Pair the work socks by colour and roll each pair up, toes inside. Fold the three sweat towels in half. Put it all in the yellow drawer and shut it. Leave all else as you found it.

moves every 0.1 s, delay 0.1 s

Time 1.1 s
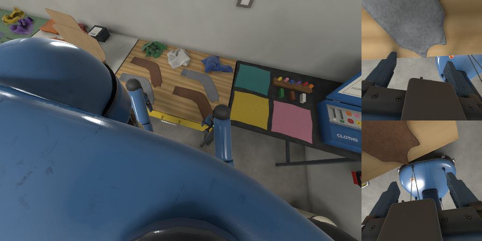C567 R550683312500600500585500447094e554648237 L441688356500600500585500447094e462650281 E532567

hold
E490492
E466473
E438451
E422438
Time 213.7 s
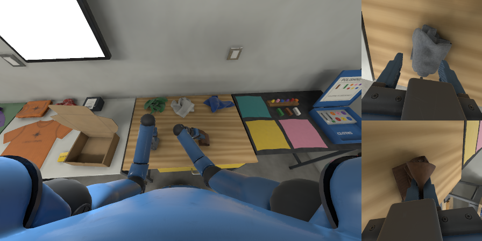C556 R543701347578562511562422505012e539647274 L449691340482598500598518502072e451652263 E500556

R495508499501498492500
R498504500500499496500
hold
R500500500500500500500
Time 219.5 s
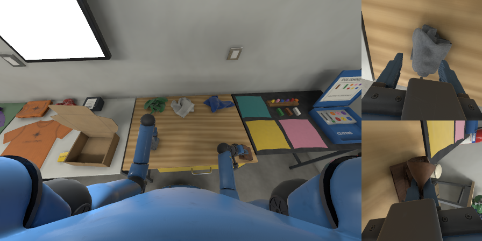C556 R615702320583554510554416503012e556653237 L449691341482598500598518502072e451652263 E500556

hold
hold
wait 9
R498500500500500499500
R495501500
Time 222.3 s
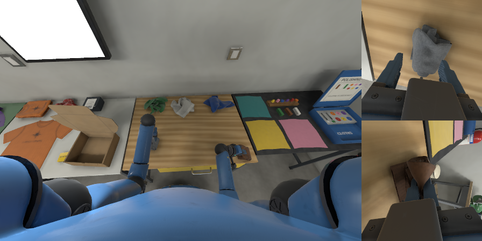C556 R613702320584553510553415503012e556653236 L449691341482598500598518502072e451652263 E500556

R502494500
R493494499500500503500
R483495499500500507508
R482494499500499512500
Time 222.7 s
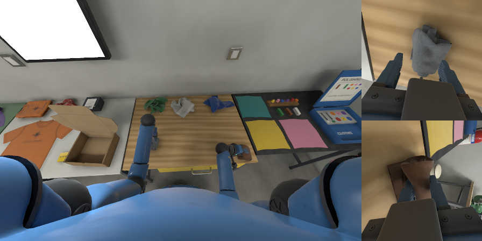C556 R610699319581557510557418503036e556653235 L449691340482598500598518502072e451652263 E500556

R485492500501498515506
R491491501501498516500
R497490502501498517505
R501489503502499517500
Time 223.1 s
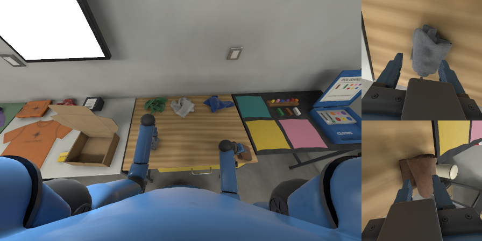C556 R605696320567573513573432504046e555653233 L449691341482598500598518502072e451652264 E500556

R502489504502499517506
R502489505502498517500
R502489506502498516505
R503489506502498516500
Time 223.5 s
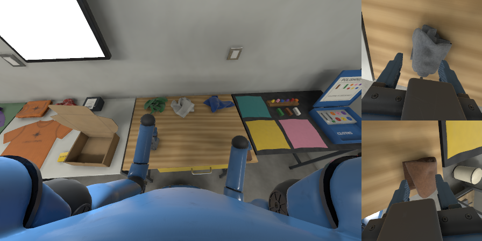C556 R606691322543589518590456505058e554653238 L449691341482598500598518502072e451652263 E500556

R504489506502499516503
R505490509503499516500
R506490511503499517504
R507490512503499517500
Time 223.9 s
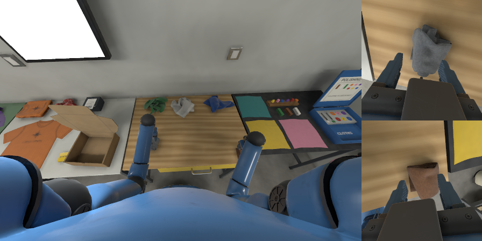C556 R608687325522595522597477505065e556653244 L449691341482598500598518502072e451652263 E500556

R508490513504499515500
R507492511503500512500
R505495507502500509500
R502497504
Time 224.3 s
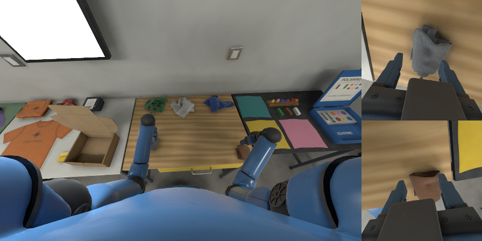C556 R611683330501596527600497505065e563653254 L449691340482598500598518502072e451652263 E500556

hold
hold
hold
hold
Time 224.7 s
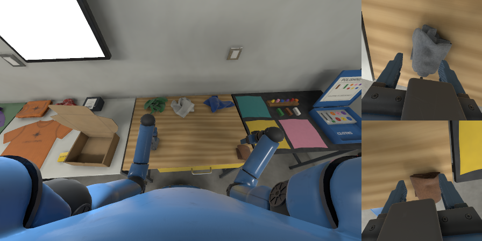C556 R611682331499596527600499505065e565652256 L449691341482598500598518502072e451652263 E500556

B505493503
B514482508
B523470512
B528463514
